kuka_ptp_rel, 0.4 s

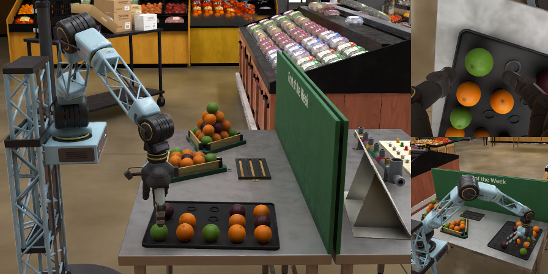R joints 76 41 23 92 -19 52 -143, 426 -624 96, 0 1 -100, -13 99 1, 67, tips 0 -46 176, 30 122 160, 0 45 178, -30 125 157. Torso joints 486. Base. Camera 487 -2325 845, 5 96 -28, 100 -5 -1

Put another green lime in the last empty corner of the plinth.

PTP_REL {A1 -0.03, A2 0.11, A3 -0.05, A4 0.19, A5 -0.32, A6 -0.39, A7 -0.28}
GRIP(68.8)
